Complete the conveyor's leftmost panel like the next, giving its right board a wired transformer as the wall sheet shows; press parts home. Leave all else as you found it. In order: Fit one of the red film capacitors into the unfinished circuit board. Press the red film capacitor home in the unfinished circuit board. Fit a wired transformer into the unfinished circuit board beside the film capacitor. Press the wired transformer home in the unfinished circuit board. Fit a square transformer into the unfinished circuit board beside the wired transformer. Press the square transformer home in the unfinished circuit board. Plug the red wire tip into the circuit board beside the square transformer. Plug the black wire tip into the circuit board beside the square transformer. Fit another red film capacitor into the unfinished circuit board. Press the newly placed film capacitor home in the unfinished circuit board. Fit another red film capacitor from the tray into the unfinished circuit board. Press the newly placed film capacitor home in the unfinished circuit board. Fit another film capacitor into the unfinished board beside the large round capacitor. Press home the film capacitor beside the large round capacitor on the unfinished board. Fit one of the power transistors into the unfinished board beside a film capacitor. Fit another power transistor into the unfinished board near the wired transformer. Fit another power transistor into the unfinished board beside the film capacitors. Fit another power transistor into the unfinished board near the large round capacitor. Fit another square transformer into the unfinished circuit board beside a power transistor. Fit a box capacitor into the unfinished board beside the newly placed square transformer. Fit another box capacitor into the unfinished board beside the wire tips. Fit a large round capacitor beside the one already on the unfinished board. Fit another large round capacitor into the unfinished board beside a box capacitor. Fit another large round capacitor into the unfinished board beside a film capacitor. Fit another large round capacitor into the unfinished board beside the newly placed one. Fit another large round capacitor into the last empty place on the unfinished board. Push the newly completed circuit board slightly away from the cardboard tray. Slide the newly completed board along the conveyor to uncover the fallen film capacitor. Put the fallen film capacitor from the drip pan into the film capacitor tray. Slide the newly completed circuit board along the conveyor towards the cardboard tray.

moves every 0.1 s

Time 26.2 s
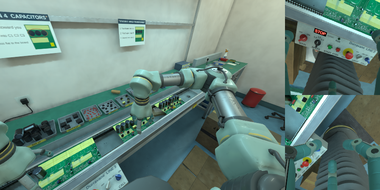C533 R502604337500600500577500436044t500469647i526515647m474515647e576549348 L414610283500600500499500600142t500582647i571459647m429459647e373551231 E473534

B503464422
B504464422
B504465424
B504466428
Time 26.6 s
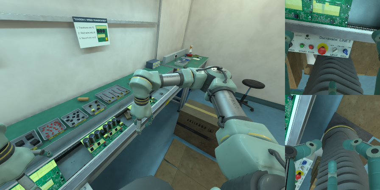C533 R502604336500600500577500436044t500469647i526515647m474515647e575548347 L414610282500600500499500600142t500582647i571459647m429459647e372551230 E473534

B503469434
B504470439
B504474449
B503483466
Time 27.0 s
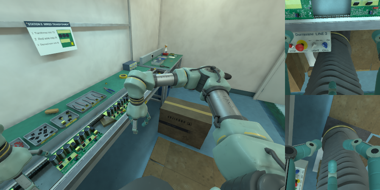C533 R494605339499600500577501436044t500469647i526515647m474515647e562549351 L406609285499600500499500600142t500582647i571459647m429459647e362554233 E473534

B502492481
B502500491
B506505489
B514507476
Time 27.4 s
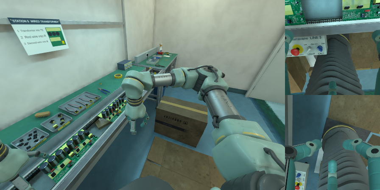C533 R494605337500600501577500436044t500469647i526515647m474515647e565549351 L406610283500600500499500600142t500582647i571459647m429459647e366554231 E473534

B523508459
B532509445
B539509435
B543510430
